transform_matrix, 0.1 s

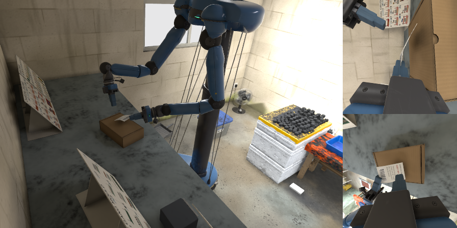R 575 23 1029, -12 40 -91, 49 -77 -40, 0. L 481 121 979, 99 1 -15, -15 13 -98, 0. Base. Camera 648 1290 1739, -29 -80 -52, -95 30 8
right matrix: 0.864 0.489 -0.119 0.575 0.493 -0.773 0.400 0.023 0.103 -0.404 -0.909 1.029; gripper: 0.000
left matrix: -0.013 -0.150 0.989 0.481 -0.991 0.134 0.007 0.121 -0.134 -0.979 -0.151 0.979; gripper: 0.000
base: 0.000 0.000 0.000

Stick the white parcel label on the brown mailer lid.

right matrix: 0.864 0.489 -0.120 0.572 0.493 -0.773 0.400 0.029 0.103 -0.404 -0.909 1.016
left matrix: -0.014 -0.158 0.987 0.479 -0.990 0.143 0.009 0.122 -0.143 -0.977 -0.159 0.966
